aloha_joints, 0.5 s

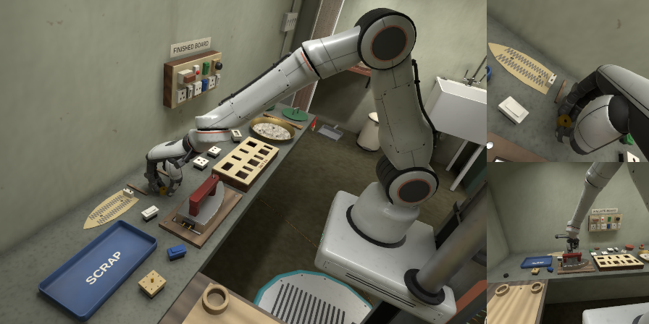R joints -18 27 110 -63 18 70, 672 172 37, -1 -1 -100, 100 -5 0, 18, tips 22 48 176, 34 87 178, 9 87 177, -14 61 80, -31 59 72. Torso joints 487. Camera 256 733 642, 26 -79 -56, -89 -41 17
[-0.320, 0.474, 1.920, -1.099, 0.306, 1.226, 0.13, 0.022, 0.048, 0.176, 0.034, 0.087, 0.178, 0.009, 0.087, 0.177, -0.014, 0.061, 0.080, -0.031, 0.059, 0.072, 0.487]

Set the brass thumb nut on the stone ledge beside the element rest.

[-0.321, 0.503, 1.925, -1.222, 0.288, 1.360, 0.02, 0.023, 0.063, 0.171, 0.032, 0.079, 0.176, 0.008, 0.080, 0.175, -0.014, 0.060, 0.079, -0.031, 0.059, 0.072, 0.487]
